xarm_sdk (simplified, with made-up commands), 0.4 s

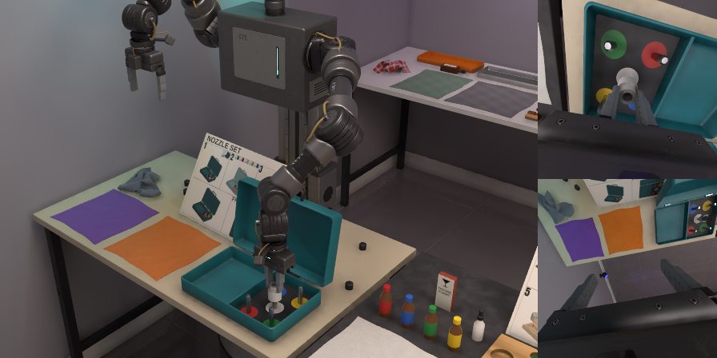R 520 -85 551, 0 0 -100, 0 100 0, 110. L 528 380 89, 0 0 -100, -3 -100 0, 27. Base. Camera 1687 1350 1230, -67 -57 -47, -64 77 -2
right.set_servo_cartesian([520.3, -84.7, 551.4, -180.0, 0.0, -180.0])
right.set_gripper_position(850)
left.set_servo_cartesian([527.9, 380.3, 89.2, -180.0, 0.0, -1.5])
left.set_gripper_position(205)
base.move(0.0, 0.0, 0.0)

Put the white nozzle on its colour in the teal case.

right.set_servo_cartesian([520.2, -84.9, 551.4, -180.0, 0.0, -180.0])
left.set_servo_cartesian([528.2, 380.7, 78.0, -179.9, 0.0, -1.5])
left.set_gripper_position(157)
base.move(0.1, 0.0, 0.0)
